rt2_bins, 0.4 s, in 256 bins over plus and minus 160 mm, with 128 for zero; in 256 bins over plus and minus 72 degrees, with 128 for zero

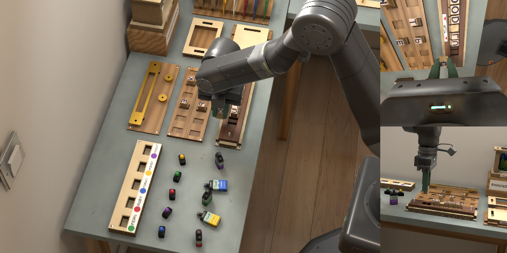R 558 -107 72, 0 0 -100, -99 -14 0, 17. Camera 250 849 1432, 22 -53 -82, -93 -36 -2

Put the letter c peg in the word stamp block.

0 108 115 114 128 128 128 255
